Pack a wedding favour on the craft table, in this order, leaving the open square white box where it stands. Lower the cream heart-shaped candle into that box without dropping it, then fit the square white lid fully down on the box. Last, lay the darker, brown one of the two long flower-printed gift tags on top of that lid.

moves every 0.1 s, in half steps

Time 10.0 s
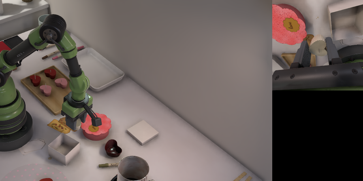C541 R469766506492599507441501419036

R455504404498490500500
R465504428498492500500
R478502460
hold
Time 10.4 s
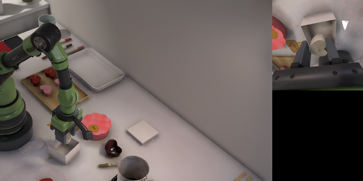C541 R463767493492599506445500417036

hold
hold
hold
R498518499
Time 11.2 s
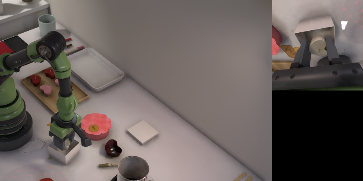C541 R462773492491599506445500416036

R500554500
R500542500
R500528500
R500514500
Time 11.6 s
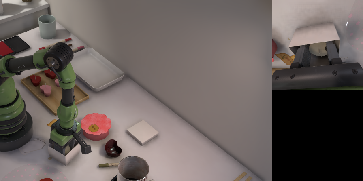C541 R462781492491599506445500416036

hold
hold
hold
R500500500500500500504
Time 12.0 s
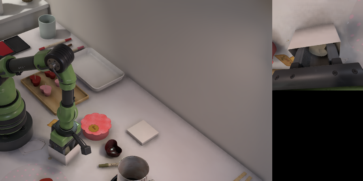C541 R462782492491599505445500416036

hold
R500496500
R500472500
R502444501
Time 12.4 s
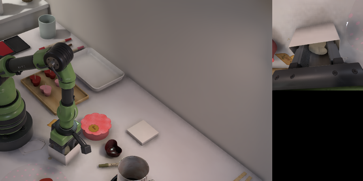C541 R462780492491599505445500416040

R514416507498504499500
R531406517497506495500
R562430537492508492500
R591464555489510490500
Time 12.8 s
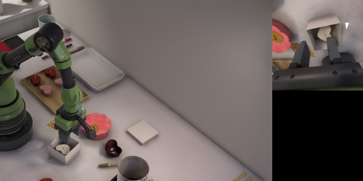C541 R469767495495600503442499418040

R611492569489512488500
R620504573489514488500
R621506576490514486500
R623506576490514486500
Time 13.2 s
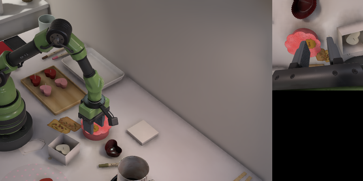C541 R486767505500600497437497422040

R621506576490514484500
R622508574490514484500
R620508574490514484500
R618506573490512486500
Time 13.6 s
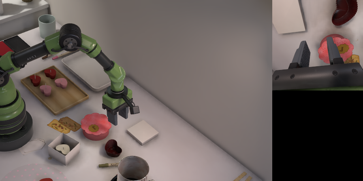C541 R509768519508599489430498429040

R604506566492510485500
R585504554493510487500
R553504535
hold
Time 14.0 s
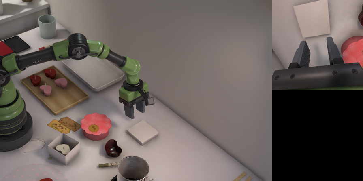C541 R521768527513598485427499432040

R510502506
hold
hold
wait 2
R507512494500500500540
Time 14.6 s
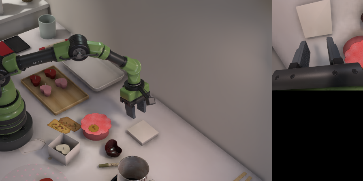C541 R522769528514598485426500432040

R513524487500500500540
R520538479500500500540
R521546477500500500527
R520552479
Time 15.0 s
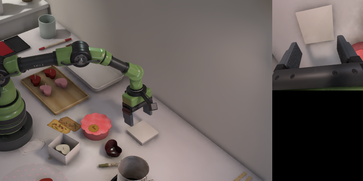C541 R525774525514598485426500432081

R516554482
R513552487
R510548489
R506534492
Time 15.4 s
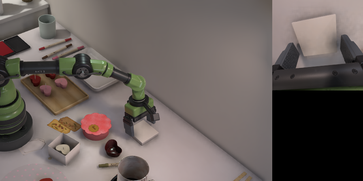C541 R527783522514598485426500432094

hold
hold
hold
hold
R500500502500498500486
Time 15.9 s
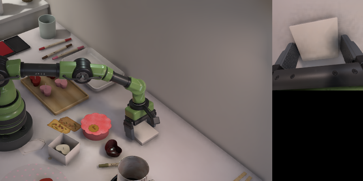C541 R528785522514598485426500432094

hold
hold
hold
R500484500500504500500
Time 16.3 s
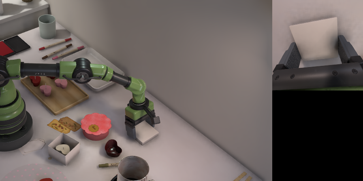C541 R528785522514598485427500432082

R500458500500508500500
R498430499503514497500
R496414499510522491500
R486414493515530486500
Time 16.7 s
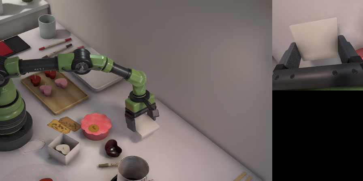C541 R527774522516598486421504439082

R473422488517534486500
R457438481518536490500
R445456476517536494500
R434472472516538496500
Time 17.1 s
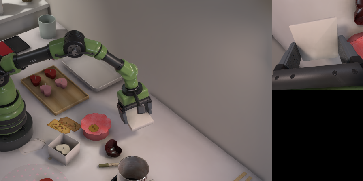C541 R520763519520598493411515457082

R429484469516538498500
R425492468514538499500
R425496468514536497500
R423496469512536497500
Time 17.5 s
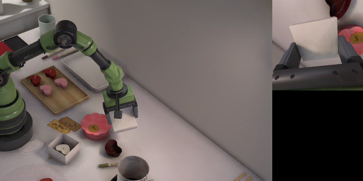C541 R510762514521598496405519476082

R423496469512536497500
R422496467511536495500
R424496466509538496500
R424496466509538494500
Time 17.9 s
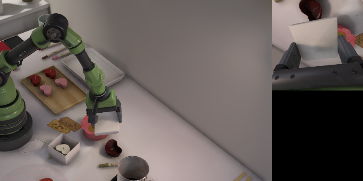C541 R497761509523597498403523498082

R425494468507538494500
R425494468507536494500
R427496468505536495500
R436500472503532497500
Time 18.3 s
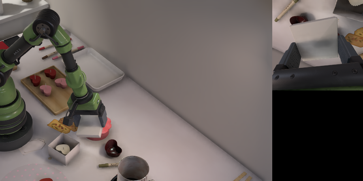C541 R484760504527596497406527521082

R447504475500526500500
R458508479495522503500
R462510480491520506500
R463514482488522509500
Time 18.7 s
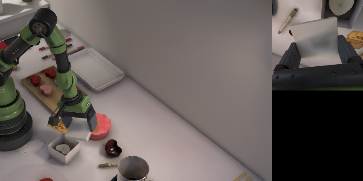C541 R476761500525596491410526535082

R461516482484522512500
R459518483481524517500
R459518485480524521500
R464518486481524525500
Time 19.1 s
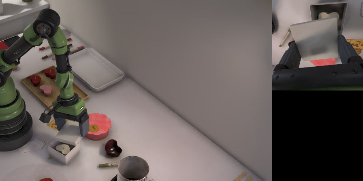C541 R469764497514597478413522544082

R466520487485522530500
R468524487490522535500
R473524492495518532500
R483516498499512521500
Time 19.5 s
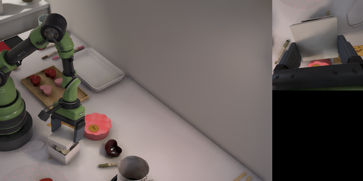C541 R465767495495596472416511552082

hold
hold
hold
hold
R500510498
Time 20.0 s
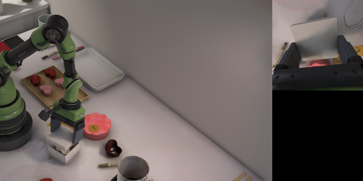C541 R464768495491596472416508554082

R500518498
R500524500
R500522500
R501514498
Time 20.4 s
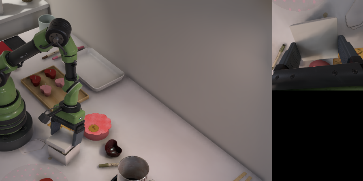C541 R464771495491596472416508554082

R502508491502500500500
R502506491506500501500
R501508494513500503500
R500510498517500504500
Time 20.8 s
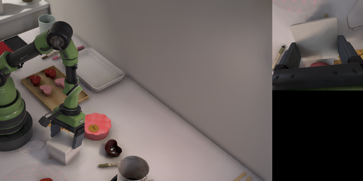C541 R464773494490596475416506555082

R500512500517500504500
R500516502
R500516502506500501500
R500512502
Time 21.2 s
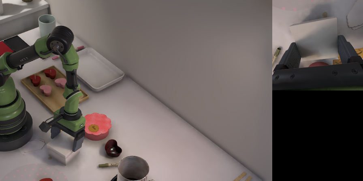C541 R464775494489598482416500555082

hold
hold
hold
R500502500500500500512
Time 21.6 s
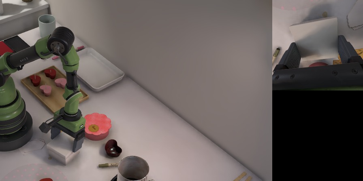C541 R464775494489598483416500555082

hold
hold
hold
R500496500
R500476500
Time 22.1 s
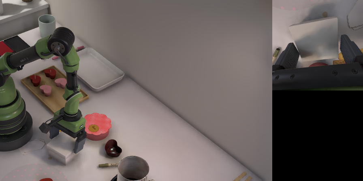C541 R464776494489598483416500555094

R500454502500500498500
R499446515494500491500
R501452529492500481500
R499462539492498475500
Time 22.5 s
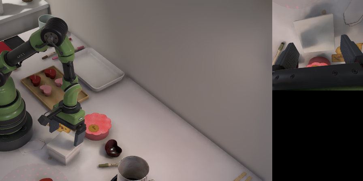C541 R464768496493598480416505555094

R500472543499498471500
R499484548509500475500
R500498551514502482500
R498508554520502489500
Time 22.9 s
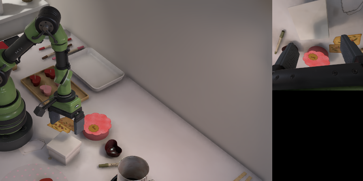C541 R464764503508598482418516554094

R499512556521502495500
R498514554522502499500
R500512551521502501500
R498512546517500504500
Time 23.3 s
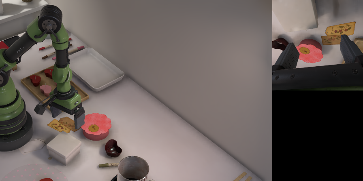C541 R464766513509599493418511557094

R499510541514500505500
R499510539512502505500
R500512545508502508500
R500514551503502514500
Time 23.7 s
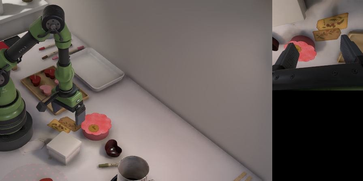C541 R464768520505600499418504558094

R499512549499502515500
R500508537493502514500
R503502522490502509500
hold
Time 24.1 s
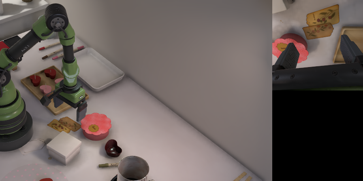C541 R464770527497600498419499558094

hold
hold
hold
hold
R489504486502500501493
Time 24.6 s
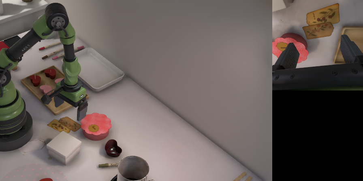C541 R464770527497600496419500559094

R477506473506500501500
R466510461506500501500
R466514461
R475528471500500500500
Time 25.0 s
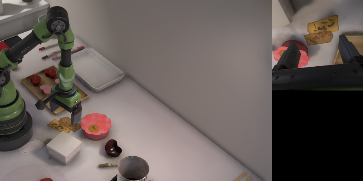C541 R460771522497600499419498559087

R488542482496500499500
R498554492492500500500
R501558496492500500500
R504554499
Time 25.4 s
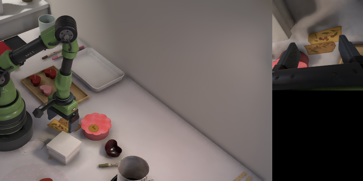C541 R458780519497600497419499559087

R502548500
R502532501
hold
hold
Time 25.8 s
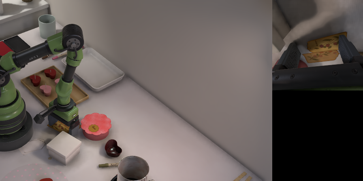C541 R458786519497600496419500559087

hold
hold
R500500500500500500491
hold
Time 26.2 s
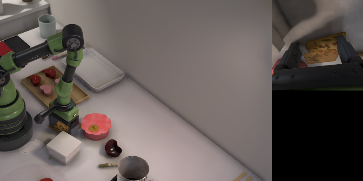C541 R458786519497600496419500559079

hold
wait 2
R500496500
R498488500
R490472502502500500500
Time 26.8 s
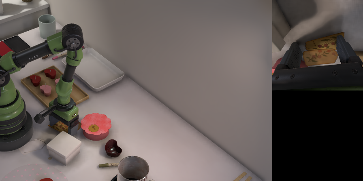C541 R458786519497600496419500559078

R482454504504500499500
R482426504506500501500
R490402500
R499388486505498503500
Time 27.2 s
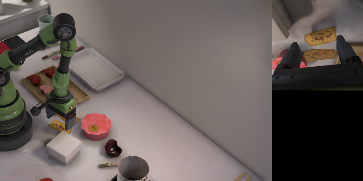C541 R456775520497600498419498559078

R502392465503496503500
R510428428501496504500
R515466396497496505500
R518498377495496505500
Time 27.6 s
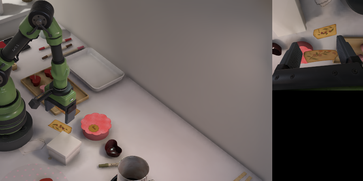C541 R457761511495600500418496557078

R519508372495496505500
R516512385495496503500
R514510404497496503500
R508506439
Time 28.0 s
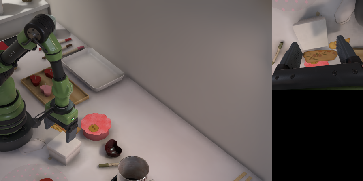C541 R460762491493600498417495555078

R505502468
hold
hold
hold
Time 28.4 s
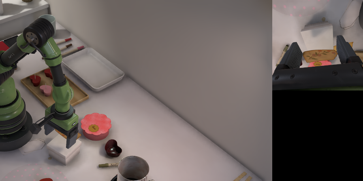C541 R460763487492600497416495555078

R499512494498500500500
R496524491497500503500
R491534488495500503500
R490536486493500504500
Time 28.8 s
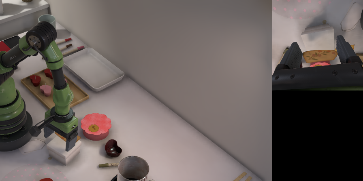C541 R460766486491600496416495555078

R491534488493500504500
R494530491
R497520495496500501500
R500510498498500500500
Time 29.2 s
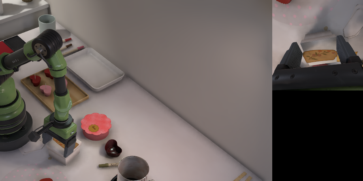C541 R458771485490599493416495555078

hold
hold
hold
R500500500500500500510
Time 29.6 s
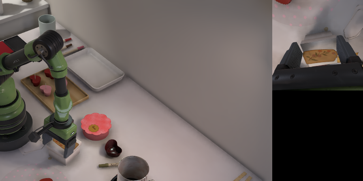C541 R458771484489599492416496555078

hold
hold
hold
R500488500
R500464500
